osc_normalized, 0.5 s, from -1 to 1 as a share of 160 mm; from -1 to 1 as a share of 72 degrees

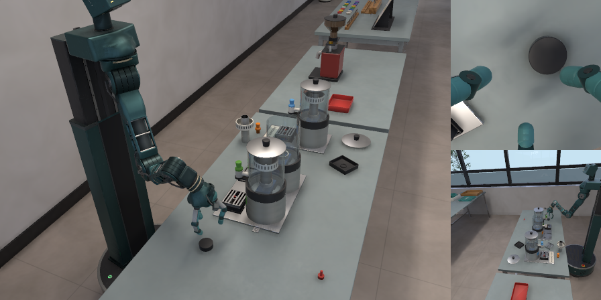R 508 -88 75, 9 0 -100, -75 -65 -6, 76, tips 0 -46 152, 40 23 152, -40 23 152. Base. Camera 1209 -819 1008, -54 65 -54, 79 61 -5

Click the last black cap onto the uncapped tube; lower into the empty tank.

[0.111, -0.188, -0.100, 0.016, 0.062, -0.325, -0.03, 0.000, 0.000, 0.000, 0.000, 0.000, 0.000, 0.000, 0.000, 0.000, 0.000, 0.000, 0.000]
